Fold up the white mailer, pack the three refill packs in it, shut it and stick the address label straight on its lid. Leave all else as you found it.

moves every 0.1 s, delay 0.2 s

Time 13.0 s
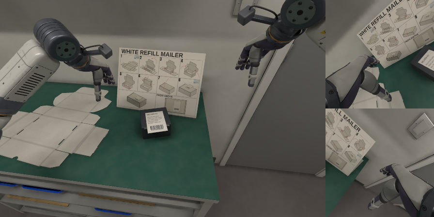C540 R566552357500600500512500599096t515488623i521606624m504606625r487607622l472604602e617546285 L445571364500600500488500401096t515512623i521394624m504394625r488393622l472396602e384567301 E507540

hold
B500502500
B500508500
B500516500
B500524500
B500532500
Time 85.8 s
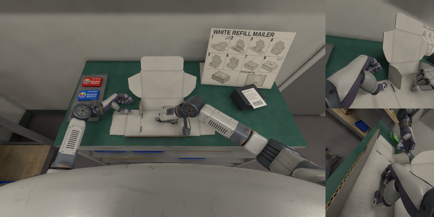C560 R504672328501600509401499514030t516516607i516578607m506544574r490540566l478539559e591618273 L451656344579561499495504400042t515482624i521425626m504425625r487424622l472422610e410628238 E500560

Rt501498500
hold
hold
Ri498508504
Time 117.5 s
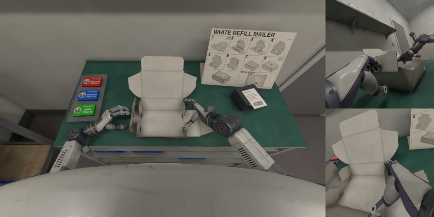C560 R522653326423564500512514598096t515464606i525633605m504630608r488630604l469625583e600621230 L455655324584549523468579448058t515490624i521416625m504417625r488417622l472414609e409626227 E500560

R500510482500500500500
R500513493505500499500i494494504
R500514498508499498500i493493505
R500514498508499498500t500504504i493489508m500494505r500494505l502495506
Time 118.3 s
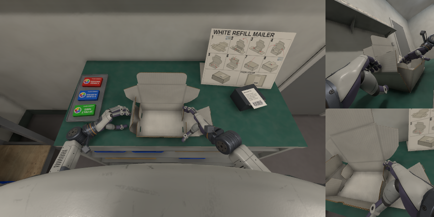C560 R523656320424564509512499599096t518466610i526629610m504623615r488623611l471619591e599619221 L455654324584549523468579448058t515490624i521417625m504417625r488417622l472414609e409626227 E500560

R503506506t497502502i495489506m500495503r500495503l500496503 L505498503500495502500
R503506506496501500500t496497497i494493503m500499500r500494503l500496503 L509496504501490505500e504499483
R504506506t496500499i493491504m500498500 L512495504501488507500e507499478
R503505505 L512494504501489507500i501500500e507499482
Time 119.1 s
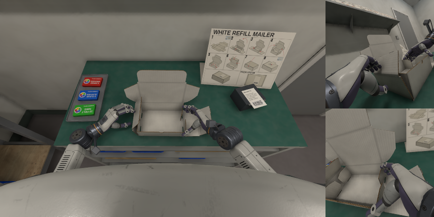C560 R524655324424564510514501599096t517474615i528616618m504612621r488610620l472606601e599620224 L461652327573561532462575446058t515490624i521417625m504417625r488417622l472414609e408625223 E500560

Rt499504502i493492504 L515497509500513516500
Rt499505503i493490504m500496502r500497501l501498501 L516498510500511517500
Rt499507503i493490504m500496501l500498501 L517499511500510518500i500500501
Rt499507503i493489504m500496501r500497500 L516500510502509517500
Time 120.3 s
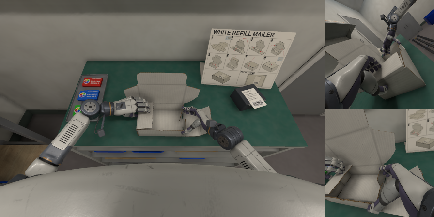C560 R525654324424564510514500599096t516483620i528610623m504603626r488601622l472600604e600619223 L474651332551582525416554494059t515490624i521416625m504417626r488417622l472414609e396620247 E500560

Rr500499500
L500501501i501501501
Rt500499500i493495502 Lt499498501
L501502501500500504500
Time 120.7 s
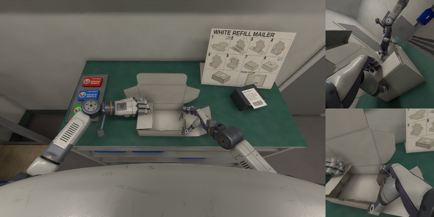C560 R525654324424564511514500599096t515481618i528609623m504604626r488600622l472600604e600619223 L474651332551582527415553502059t516491624i520416625m504417626r488417622l472414609e397620248 E500560

L504504501500500512500
L506507501500500518500t499498500
L507508501500500520500i501501500
L506509501500500519500
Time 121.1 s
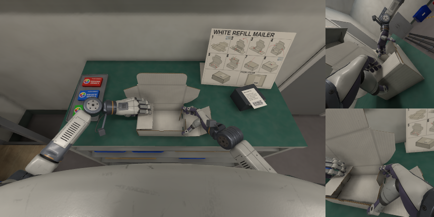C560 R525654324424564510514500599096t515479618i528610623m504604626r488600622l472600604e600619223 L475653332539588527408540502058t515490625i521417626m504417626r488417622l472414609e395618252 E500560

L506510501500500519500t500498499
Ri493495502 L504511501500500517500
L503509501500500513500i500500499
L500508501500500509500t501498500
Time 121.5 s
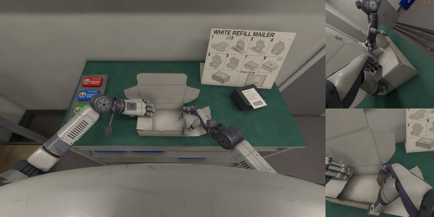C560 R525654324424564510514500599096t515479618i528610623m504604626r488600622l472600604e600619223 L476656332515595528401515502058t514490624i522417626m504417626r488417622l472414609e395617258 E500560

L498507501500500507500
L498506501500500505500
L497504501500500503500t501501500i500499500
L497503501
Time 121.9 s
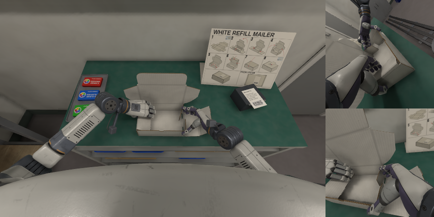C560 R524654324424564510514500599096t515479618i528610623m504604626r488600622l472600604e600619223 L475659332505596528400504502056t515488624i521417625m504417626r488417622l472414609e396617260 E500560

L496503501500500501500i500499501
L496503501
L496503501500500501500
L496503501
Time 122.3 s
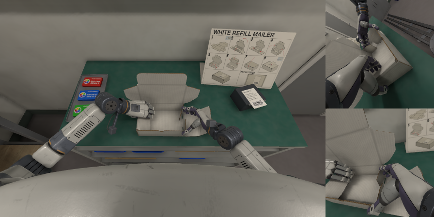C560 R525654324424564510514500599096t515479618i528610623m504604626r488600622l472600604e600619223 L474660332503596528400503502058t515489624i521416625m504417626r488417622l472414609e396617260 E500560

L496503501500500501500i500502500
L496503502
L496502502500500501500i499503500
L497502501
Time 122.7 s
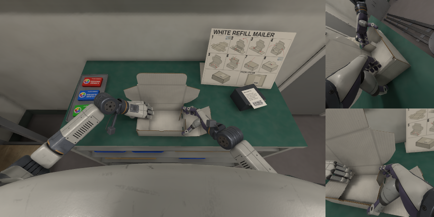C560 R524654324423564510514500599096t515479618i528610623m504604626r488600622l472600604e600619223 L472661332502596528400502502058t515489624i521415626m504417626r488417622l472414609e395616260 E500560

L497502501500500501500i499504500
L496502501
L496502502500500501500
L496503501
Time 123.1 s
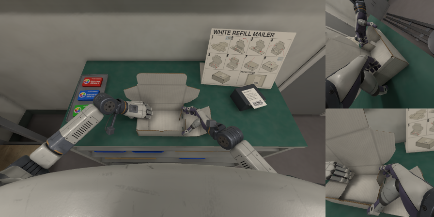C560 R524654324424564510514500599096t515479618i528610623m504604626r488600622l472600604e600619223 L471661332501596528400501502058t515489624i520415626m504417626r488417622l472414609e395616259 E500560

L497503501499500501500i501504499
L498504501
L500504501
L500504501i500503500
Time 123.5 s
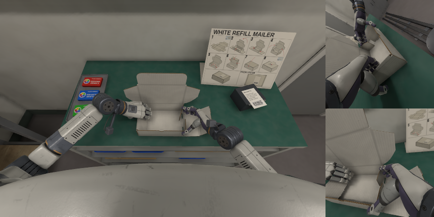C560 R524654324424564510514500599096t515479618i528610623m504604626r488600622l472600604e600619223 L470662332500596528400500502057t515489624i521417625m504417626r488417622l472414609e394616259 E500560

L500504501
L500504501
Li500501500
Li500501501
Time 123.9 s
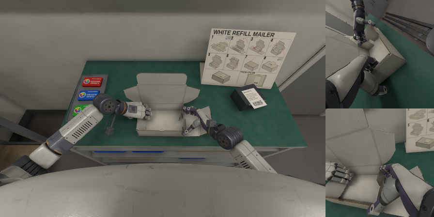C560 R524654324424564510514500599096t515479618i528610623m504604626r488600622l472600604e600619223 L470663332500596528400500502057t515489624i521418625m504417626r488417622l472414609e394616259 E500560

hold
Li500501501
Li500501500
hold
Li500501500
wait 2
Li501501500
Lt500494501i500500499m500505500r500505500l500505500
hold
Lt500495500m500506500r500505500
Lt500496499m500500499r500505500l500504500
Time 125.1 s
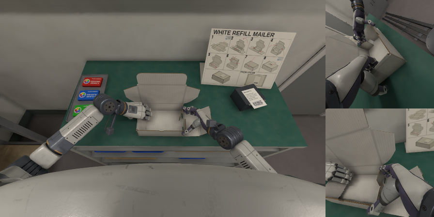C560 R524654324424564510514500599096t515479618i528610623m504604626r488600622l472600604e600619223 L470663332500596528400500502054t515487625i521417625m504419626r488419622l472417609e394616259 E500560

Lt500496499r500505500l500504500
Li500500501r500505500l500504500
Lt500497500r500501500l500504500
Lt500497500r500500499l500505500
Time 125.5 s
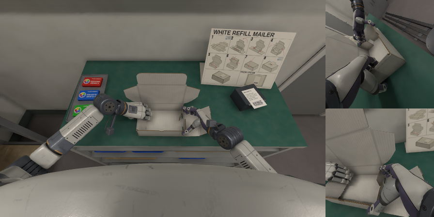C560 R524654324423564510514500599096t515479618i528610623m504604626r488600622l472600604e600619223 L470663332500596528400500502049t515482624i521417625m504419625r488424622l472421609e394616259 E500560

Lr500500499
Lt499501500i500499499l501505500
Lt500496500i500503500m500502500r500499500l501494500
Lt501484496i500509499m500505499r500501500
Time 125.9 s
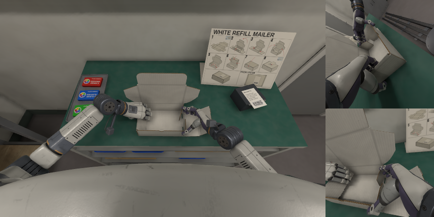C560 R524654324424564510514500599096t515479618i528610623m504604626r488600622l472600604e600619223 L470663332500596528400500502046t515479624i521416626m504419625r487423621l472428609e394616259 E500560

Lt502472492i500516499m500509499r500502500l500493500
Lt503470489i500519497m500510498r500504500
L499501501t502477491i500520497m500511498r500504500
Lt502479491i499519496m500511498r500504500l500505500
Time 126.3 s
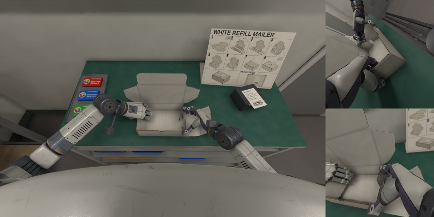C560 R524654324423564510514500599096t515479618i528610623m504604626r488600622l472600604e600619223 L470664332500596528400500502027t516464621i521421625m504423625r487424621l473421609e394616259 E500560

Lt502479491i499519496m500511498r500504500l500506500
Lt503478490i499518496m500511498r500504499l500507500
Lt503477490i500518496r500504499
Lt503476489l500503500
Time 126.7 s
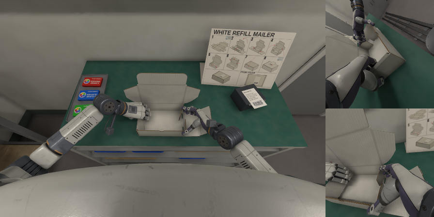C560 R525654324424564510514500599096t515479618i528610623m504604626r488600622l472600604e600619223 L469664332500596528400500502019t516461621i521427625m504428625r487429621l473426610e395616259 E500560

Lm501510497l500502500
Lt503476489l500502500
Li499516496
hold
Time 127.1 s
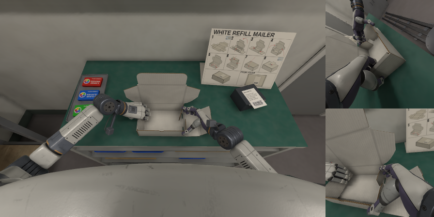C560 R525654324424564510514500599096t515479618i528610623m504604626r488600622l472600604e600619223 L469664332500596528400500502017t516461621i521428625m504429625r487431621l472429610e395616259 E500560

Ri494495502l501498501
R501506497499499499500i494496501m500502499r499503499l500501500
R502503494502498498500t500500499i495502499m500507497r499510497l500509495
R502499492505498498500t500499499i496505497m500511494r500515495l500512492
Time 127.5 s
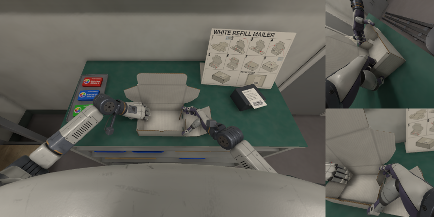C560 R525655324424564511513499599096t515479618i528610622m504604626r488600621l472599605e600619223 L469664332500596527400500502016t516460621i521429625m504430625r487431621l472430610e395616259 E500560

R502494491507497499500i497503497m500510495r500514495l501509494
R502482489506498498500i496504496 Lt504476489i499517496m500511497r501502500l500502500
R500470487504499497500t500502501i497501498m500497502r500498502l499499501
R492469485503501492500t500511506i498489504m500488505r500488505l499487508 Lt503478489i499518495m500512496r500503500
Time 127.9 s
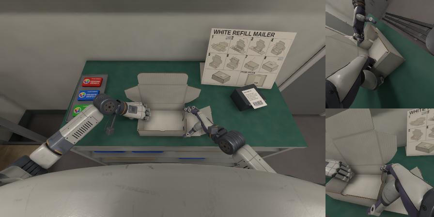C560 R525652320425565514510490599096t515478617i523612621m504616620r487616616l473610599e603616219 L470664331500596527400500502014t516458621i521428625m504429625r487431621l472431610e394616259 E500560

R485477485504501486500i500490506m500488505r500488505 Lt503478489i499519494m500513495l500501500
R480484486506501483500t500509505i500491505m500489503r500489503
R479489487507499483500t500510503i500492502m500490501r500488501l501490504 Lr500504499
R477493488507497483500t500510502i500490501m500487501r500487500l501489503
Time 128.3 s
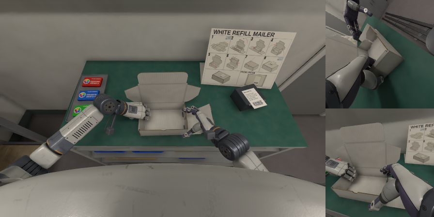C560 R521642314437575519509482598096t515488623i521605625m504604625r487604621l472598606e592620210 L470664332500596527400500502012t516457620i520429625m504430625r487432621l472432610e395616259 E500560

R476496489507495483500t500513501i500488500m500488500r500488500
R474498490508492484500t500510500i500490500m500488500r500488500l500495501
R474500491508490485500i500490500m500495500r500494500
R473502491508490485500t500505499i500496500m500495500r500495500
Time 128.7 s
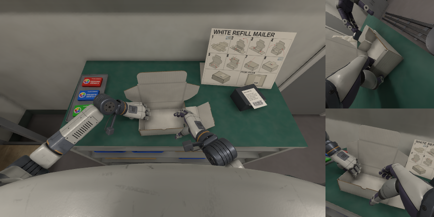C560 R512640310454586524497471596073t515502626i521591626m504589625r488589621l473586609e580624207 L470664332500596527400500502012t516457620i520429625m504431625r487433621l472433610e395616259 E500560

R472502491508490485500t500502500i500497500m500497500
R469504492508492485500t500504500i500498500
R465506494509495486500t500503500e474507502
R460509496510499486500e473508507
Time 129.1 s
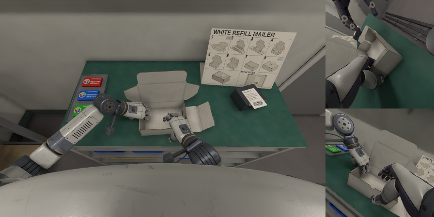C560 R501641306470591529477463590064t515506625i521585626m504584625r488584621l473586609e573626208 L470664332500596527400500502012t516457620i520429625m504431625r487433621l472433610e394616259 E500560

R456511497511502487500t500500499i500500499e474509513
R452514499512505487500t500505500i500497500m500498500e465508512 Lt502479490
R450515500513506488500t500501500i500499500m500499500e455504505
R463510500510505491500t500502500m500500499
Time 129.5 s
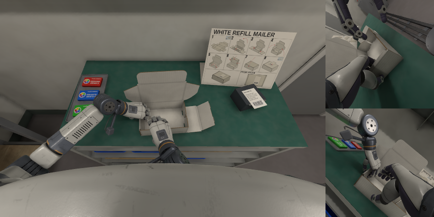C560 R484646306488589543471455585060t515509624i521583625m504583625r488584621l473586609e560629212 L470664331500596527400499502012t517457620i520429625m504431625r487433621l472433610e394616259 E500560

R484504499505502496500i500501500m500501500
hold
hold
R501500501
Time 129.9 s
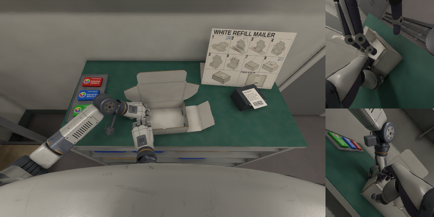C560 R476648306498586552471450582058t515511624i521583626m504583625r488584621l473586609e551629212 L470664332500596527400500502011t517456621i520429625m504431625r487433621l472433610e395616259 E500560

R502502501500498500500
R507509502500494501500
R511514503500491501500
R510515503500493501500
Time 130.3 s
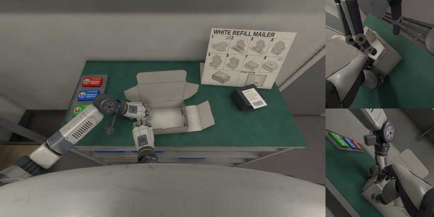C560 R477649306495586551468450581058t515511624i521583626m504584625r488584621l473586609e554630213 L470664332500596527400500502011t517456621i520429625m504431625r487433621l472433610e395616259 E500560

R506514502 Lt501480490
R501514500499499500500
R500514499
R501513500i501495500 Li501519495m501512496l500501500
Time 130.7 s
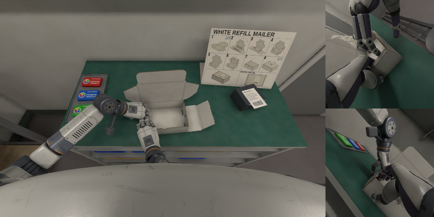C560 R478654307490585552464449578060t515511624i520587625m504583625r488584621l473586609e560630215 L469664332500596527400499502009t516456620i520430625m504432625r487434621l472433610e394616259 E500560

Ri501492500
Ri501489501
Ri501488501 Lt501479490m500511496r500502500l500502500
Ri501487501
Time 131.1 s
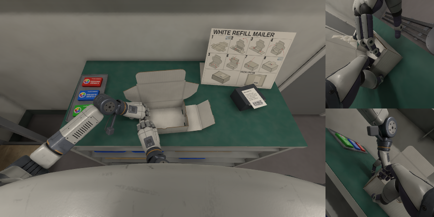C560 R479655307489584553464447577061t515511624i520590624m504583625r488584621l473586609e560630214 L469664332500596528400499501007t516455620i522432625m504434625r487435620l472433610e394616259 E500560

Ri502485501 L500500500500500500500
Ri502484501
Ri502483500 Lt502479489i499517494m501511495r501502500l500501500
R500510501i501482500
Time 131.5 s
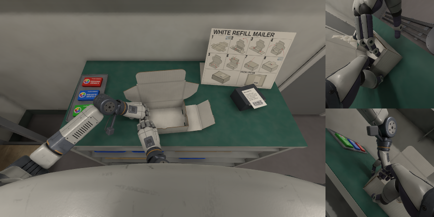C560 R479654307489584553464447577061t515511624i521590625m504583625r488584621l473586609e560630214 L469664332500596528400499501006t516455621i522433625m504435625r487436621l472435610e394616259 E500560

Ri501481499 Lt502481491i499516495
R501511501i501481499 Lt501486494i499513496m500509496
R502513501i501480499 Lt500489496i499511497m500508497
R503514500i501479499 Lt500492497i499509497m500507497
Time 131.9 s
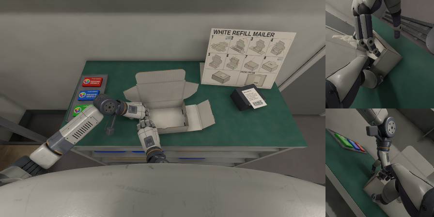C560 R479654307489584553465447577060t515511624i521588625m504583625r488584621l473586609e560630214 L469664332500596528400499501006t516455621i521433625m504435625r488436621l472436610e394616259 E500560

R504515500i501479499 Lt500493497i500508498m500506497
R504516500i501478499 Lt501492497m500506498l500501500
R504517501i500476498 L500500501i500505499
Ri500475498 Lm500504499
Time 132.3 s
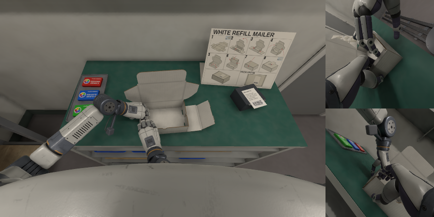C560 R479655308489584554465446576060t515511624i522589625m504583625r488584621l473586609e561630215 L469664332500596528400499501005t515456621i521435625m504437624r488437621l472436610e394616259 E500560

R503517501i500474498
Ri500473497 Lt501492497
Ri499472497 Lt501493498r499500500
hold
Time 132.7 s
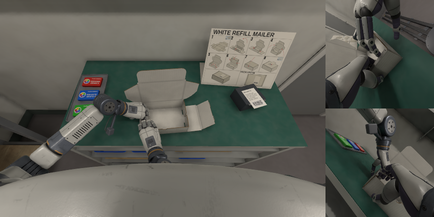C560 R480655308488583554465446576060t515511624i522588625m504583625r488584621l473586609e561630215 L469664332500596528400499501005t515456621i521435625m504436625r488437621l472437610e394616259 E500560

Ri499471496 Lm501505498
Ri499470496 Lt501492497l501501500
Ri500469496
Ri500469496 Lm500505498
Ri500468495 L500501502
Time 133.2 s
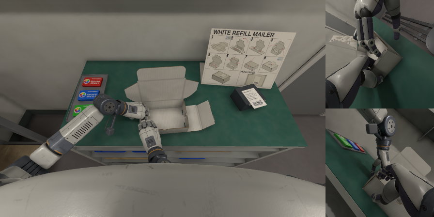C560 R479655308488583554465446576060t515511624i521588625m504583625r488584621l473586609e561630215 L470664332500596528400499501005t515456622i521435625m505436625r487437621l473438610e394616259 E500560

Ri499467495 Lt502492497
hold
L500502502
hold
L500501502
R503512499i499467494 Lt502489495i500507498m500506497r500501500
R502503499 Lt502488495
